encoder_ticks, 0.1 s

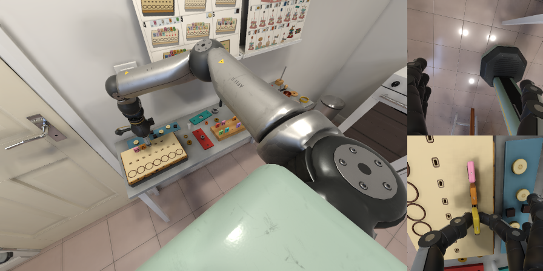R joints 98 14 -114 75 -70 9 158, 617 -93 92, 6 -1 -100, 99 -12 6, 1, tips 0 -10 144, 23 78 145, 0 9 146, -23 78 145. L joints -9 123 16 134 -69 26 -124, 368 366 260, 0 0 -100, 0 -100 0, 126, tips 0 76 145, 23 -74 147, 0 -74 147, -23 -74 147. Torso joints 739. Base. Head -37 51. Camera 116 -45 660, 50 -39 -77, -61 -80 0
3157,2208,755,2897,1257,2155,3850,1,0,-10,144,23,78,145,0,9,146,-23,78,145,1944,3443,2227,3573,1260,2339,638,126,0,76,145,23,-74,147,0,-74,147,-23,-74,147,739,0,0,2048,1624,2624

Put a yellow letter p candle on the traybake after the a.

3154,2205,752,2886,1260,2157,3844,0,0,14,130,23,78,146,0,-30,119,-23,78,146,1943,3443,2227,3573,1260,2339,638,126,0,76,145,23,-74,147,0,-74,147,-23,-74,147,739,0,0,2048,1624,2624
